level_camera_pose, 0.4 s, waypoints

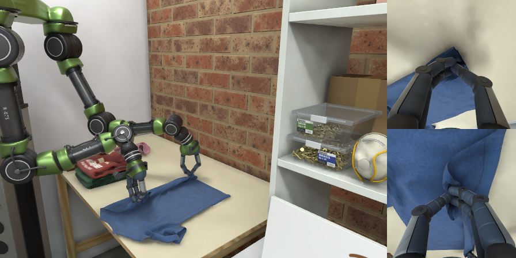R -208 532 956, 0 100 0, -69 0 72, 0, tips 0 -6 144, 12 3 146, -12 3 147. L -19 543 1212, 0 100 0, 99 0 10, 0, tips 0 7 144, 12 -2 147, -12 -4 146. Base. Camera 587, 0 27 96, 100 0 0
R448633489500600500431500572000t500500500i500500500m500500500 L495636553500600500599500510000t500500500i500500500m500500500 B500500500

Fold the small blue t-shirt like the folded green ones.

R449634488493599508431489572001t500530480i500478487m500475484 L496636553495600505599504510000t500470480i500525485m500524486
